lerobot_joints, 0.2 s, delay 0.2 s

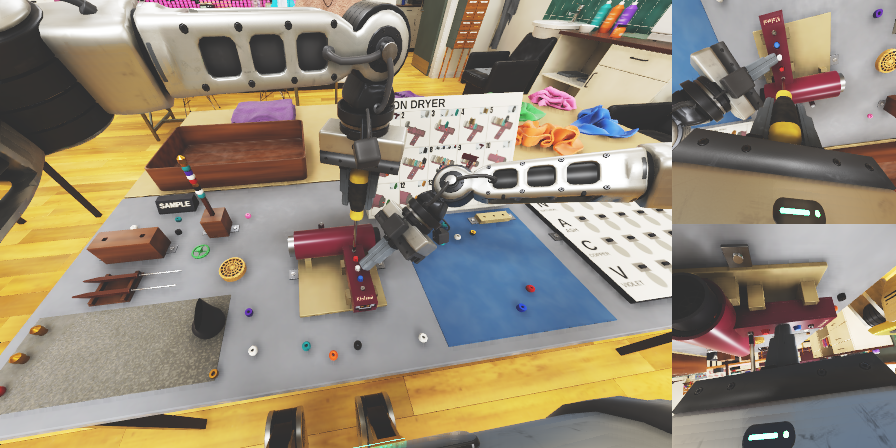R joints 93 56 -117 112 -50 44 103, 356 -107 74, -17 68 -71, -97 -25 -1, 0. L joints 104 -1 -92 80 -75 89 -124, 402 -87 205, 0 0 -100, 41 91 0, 29. Torso joints 384. Base. Head -8 47. Camera 118 -11 455, 68 -9 -73, -13 -99 0
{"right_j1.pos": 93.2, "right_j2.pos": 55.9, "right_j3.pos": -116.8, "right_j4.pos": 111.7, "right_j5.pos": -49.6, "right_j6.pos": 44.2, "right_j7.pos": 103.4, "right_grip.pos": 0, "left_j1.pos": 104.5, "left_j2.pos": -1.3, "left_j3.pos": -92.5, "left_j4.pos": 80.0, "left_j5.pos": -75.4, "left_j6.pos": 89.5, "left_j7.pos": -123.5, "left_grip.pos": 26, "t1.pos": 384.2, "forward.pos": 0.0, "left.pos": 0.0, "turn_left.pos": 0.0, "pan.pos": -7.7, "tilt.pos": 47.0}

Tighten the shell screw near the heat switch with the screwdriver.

{"right_j1.pos": 92.9, "right_j2.pos": 55.6, "right_j3.pos": -116.9, "right_j4.pos": 111.5, "right_j5.pos": -49.5, "right_j6.pos": 44.0, "right_j7.pos": 103.4, "right_grip.pos": 0, "left_j1.pos": 103.8, "left_j2.pos": -1.5, "left_j3.pos": -92.5, "left_j4.pos": 79.9, "left_j5.pos": -76.2, "left_j6.pos": 89.8, "left_j7.pos": -130.4, "left_grip.pos": 18, "t1.pos": 383.6, "forward.pos": -0.1, "left.pos": 0.0, "turn_left.pos": 0.0, "pan.pos": -7.8, "tilt.pos": 47.0}
